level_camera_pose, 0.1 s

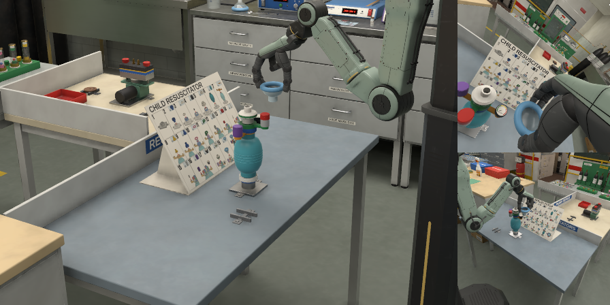R 123 681 2147, 0 100 0, -81 0 59, 71, tips 19 10 149, 31 101 150, 8 101 150, -14 52 68. Base. Camera 994, -1 39 92, 100 2 0
R531670787500600500419500559071t500500500i500500500m500500500r500500500 B500500500

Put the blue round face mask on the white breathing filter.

R522665778500600500419500558056t501516499i499490500m500492499
